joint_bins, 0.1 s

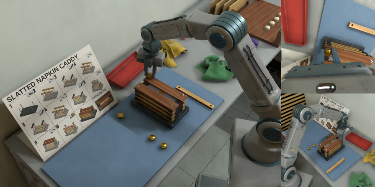R joints 12 33 -17 93 12 56 62, 556 -225 143, 1 0 -100, -100 9 -1, 24. Torso joints 501. Base. Camera 350 760 1091, 17 -66 -73, -97 -24 0

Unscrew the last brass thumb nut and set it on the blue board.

134 127 137 129 122 127 92 0 128 128 128 128
